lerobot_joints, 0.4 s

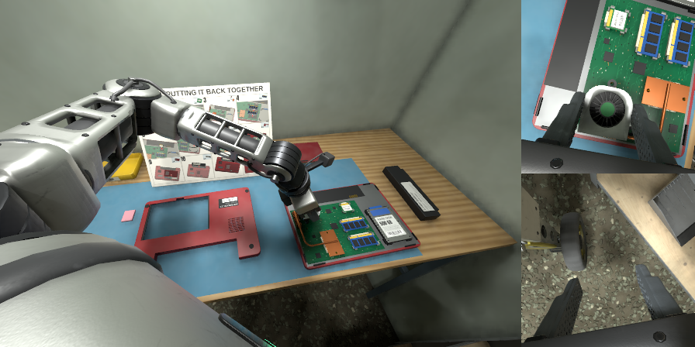R joints -39 0 11 54 -145 9 -51, -36 -281 498, 15 -5 -99, 15 -99 8, 60. L joints 79 39 -102 117 -123 55 37, 413 49 923, 29 -35 -89, -77 -64 0, 51. Torso joints 475. Base. Head 28 47. Camera 110 37 1347, 60 32 -73, 47 -88 0
{"right_j1.pos": -38.9, "right_j2.pos": 0.4, "right_j3.pos": 10.6, "right_j4.pos": 54.4, "right_j5.pos": -145.2, "right_j6.pos": 8.7, "right_j7.pos": -50.8, "right_grip.pos": 54, "left_j1.pos": 79.2, "left_j2.pos": 38.9, "left_j3.pos": -102.2, "left_j4.pos": 116.9, "left_j5.pos": -122.9, "left_j6.pos": 54.8, "left_j7.pos": 37.4, "left_grip.pos": 46, "t1.pos": 474.6, "forward.pos": 0.0, "left.pos": 0.0, "turn_left.pos": 0.0, "pan.pos": 28.0, "tilt.pos": 47.0}

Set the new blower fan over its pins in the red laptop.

{"right_j1.pos": -38.8, "right_j2.pos": 0.5, "right_j3.pos": 10.4, "right_j4.pos": 54.1, "right_j5.pos": -145.0, "right_j6.pos": 8.5, "right_j7.pos": -50.8, "right_grip.pos": 54, "left_j1.pos": 76.6, "left_j2.pos": 36.8, "left_j3.pos": -103.5, "left_j4.pos": 113.4, "left_j5.pos": -124.9, "left_j6.pos": 51.9, "left_j7.pos": 35.8, "left_grip.pos": 36, "t1.pos": 475.3, "forward.pos": 0.0, "left.pos": 0.0, "turn_left.pos": 0.0, "pan.pos": 27.9, "tilt.pos": 47.0}
